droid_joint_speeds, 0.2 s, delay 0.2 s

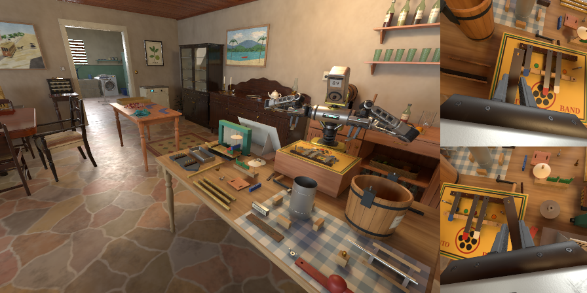R joints 101 58 -71 129 -96 92 59, 414 -184 319, 53 11 -84, 21 -98 1, 23. L joints 85 52 -51 127 -101 103 56, 422 181 321, 53 -12 -84, -21 -98 0, 23. Torso joints 383. Base. Camera 1853 238 729, -74 -55 -39, -60 80 2

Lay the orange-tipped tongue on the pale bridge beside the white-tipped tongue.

[0.00, 0.00, 0.00, 0.00, 0.00, 0.00, 0.00, 1.00, -0.08, -0.46, -0.31, -0.26, -0.39, -0.06, 0.12, 1.00, 0.000, 0.000, 0.000, 0.00]
